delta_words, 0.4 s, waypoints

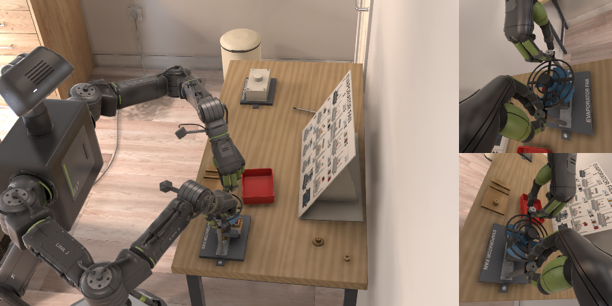R -112 1184 1088, -1 100 -1, 51 1 86, 11, tips 14 35 124, 24 61 125, 6 60 125, -9 40 61, -21 40 55. L -89 1185 1230, 0 100 1, -42 -1 91, 11, tips 17 -33 124, 23 -60 125, 5 -58 124, -10 -40 60, -21 -39 55. Base. Camera 2193, -4 65 76, 100 7 0

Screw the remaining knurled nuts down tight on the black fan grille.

R right 1 up 1 cw 43 close 11t503515495i498493498m499492497r500501496l500501497 L right 1 near 1 cw 43 tipleft 1 close 11t497491497i499506498m501503499r500500498l500499497 B500500500
